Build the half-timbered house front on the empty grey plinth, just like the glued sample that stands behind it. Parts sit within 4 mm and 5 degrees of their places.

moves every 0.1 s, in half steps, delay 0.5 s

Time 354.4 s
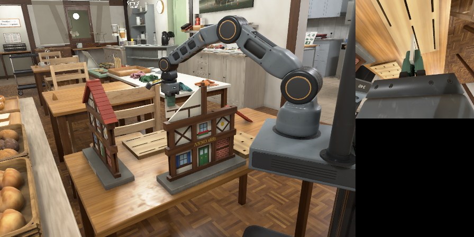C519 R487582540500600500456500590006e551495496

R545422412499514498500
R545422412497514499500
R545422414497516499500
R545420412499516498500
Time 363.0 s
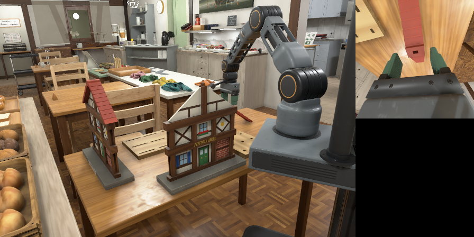C519 R564594577500600499451501587066e584490514

R500538500
R500544500
R501536502500500500460
R500526500500500500460
R500516500500500500460
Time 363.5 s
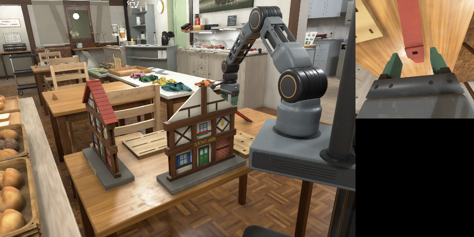C519 R564594577500600499451500587066e584490515

hold
R500500500500500500460
R500500500500500500460
R500500500500500500460
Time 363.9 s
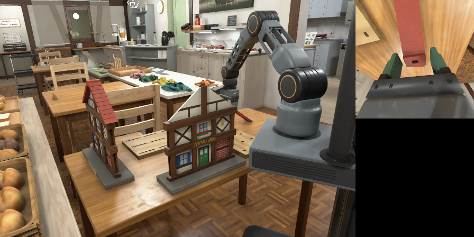C519 R564602577500600499451501587066e583494518

R500500500500500500490
R500500500500500500490
R500500500500500500490
hold
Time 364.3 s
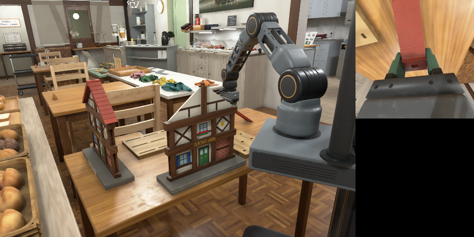C519 R564604577500600499451501587044e583495519

hold
R500482500
R499460496
R492436488
R484422476
R470420455
R458428436
R449434422
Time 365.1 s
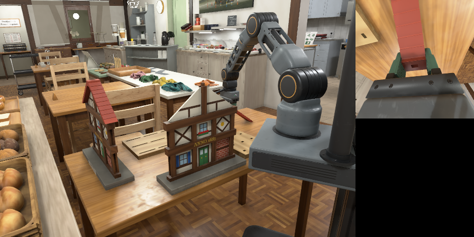C519 R564603577500600499451501587044e583495518

R445436411500498500500
R445436404
R448436406498498501500
R449434403
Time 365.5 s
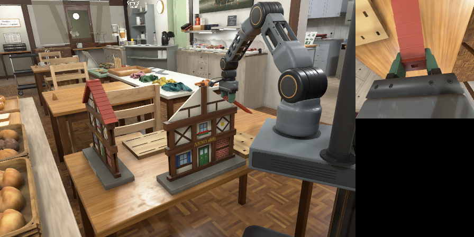C519 R560588572500600500451500587044e583485509

R451434402498498501500
R454436404
R455436401
R459434400
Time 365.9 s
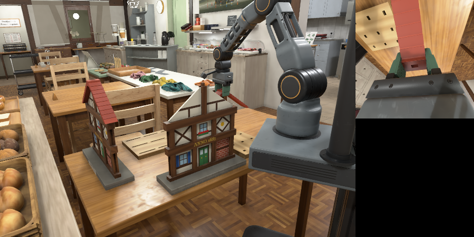C519 R549574554500600500450500587044e583475493

R461434399498498501500
R463434399
R465436400498498501500
R466434397
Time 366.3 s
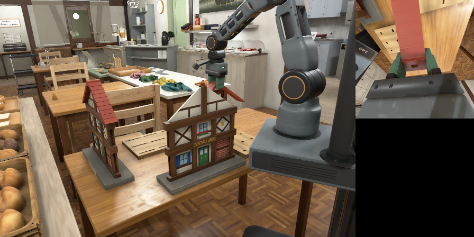C519 R539560533500600500449500586044e587468477

R468434395
R470434396500498500500
R474434395
R476436396498498501500
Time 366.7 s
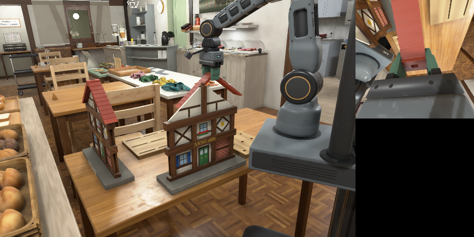C519 R530546512500600500449500586044e595466465

R478440400
R482458413
R486486433
R492522456
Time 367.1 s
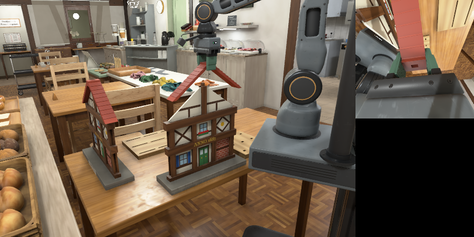C519 R524532489500600501448500585044e602465460

R493552473
R496570487
R497572497500498500500
R500554500
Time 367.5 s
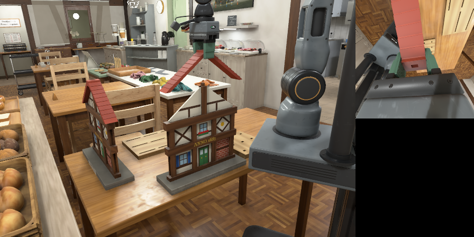C519 R519520468500600501447500585044e604465460

R500530500
R500514500
R500506500
hold
